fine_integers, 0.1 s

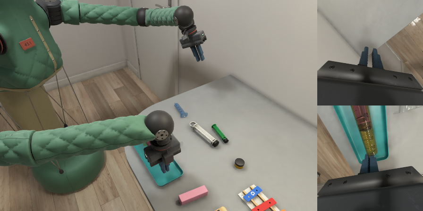R 953 -351 43, 5 0 -100, 67 74 3, 3. L 952 194 187, 42 -5 -91, -89 20 -42, 13. Camera 1125 -788 715, -29 71 -64, 94 34 -5
95301,-35056,4298,11092,28928,315,265,95216,19400,18690,-17655,21746,-4430,1265

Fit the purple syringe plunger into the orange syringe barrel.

95281,-35080,4056,11101,28935,327,0,95241,19400,18709,-17660,21745,-4434,1265
